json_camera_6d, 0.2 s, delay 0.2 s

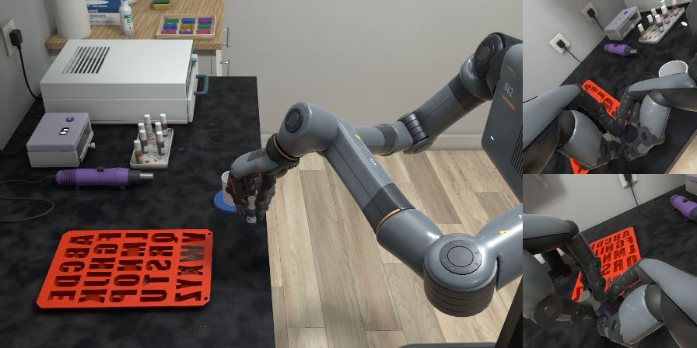R -19 79 1136, -5 90 -43, -97 5 23, 5, tips 17 32 123, 25 61 125, 6 45 64, -14 43 56. L -18 50 1106, -2 82 57, 96 16 -21, 6, tips 16 -34 123, 24 -56 124, 6 -59 124, -14 -42 57. Camera 808, 2 -82 -57
{"right": {"position": [-0.019, 0.079, 1.136], "rotation": [-0.234, -0.431, -0.872, -0.971, 0.053, 0.234], "gripper": 0.005, "thumb": [0.017, 0.032, 0.123], "index": [0.025, 0.061, 0.125], "middle": [0.006, 0.045, 0.064], "ring": [-0.014, 0.043, 0.056]}, "left": {"position": [-0.018, 0.050, 1.106], "rotation": [0.267, -0.542, 0.797, 0.964, 0.163, -0.211], "gripper": 0.006, "thumb": [0.016, -0.034, 0.123], "index": [0.024, -0.056, 0.124], "middle": [0.006, -0.059, 0.124], "ring": [-0.014, -0.042, 0.057]}}

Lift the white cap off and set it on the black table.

{"right": {"position": [-0.019, 0.079, 1.135], "rotation": [-0.234, -0.432, -0.871, -0.971, 0.053, 0.234], "gripper": 0.000, "thumb": [0.019, 0.041, 0.120], "index": [0.024, 0.051, 0.121], "middle": [0.006, 0.045, 0.064], "ring": [-0.013, 0.043, 0.056]}, "left": {"position": [-0.018, 0.051, 1.106], "rotation": [0.267, -0.542, 0.797, 0.964, 0.163, -0.211], "gripper": 0.000, "thumb": [0.019, -0.047, 0.119], "index": [0.023, -0.049, 0.122], "middle": [0.006, -0.054, 0.122], "ring": [-0.013, -0.041, 0.057]}}
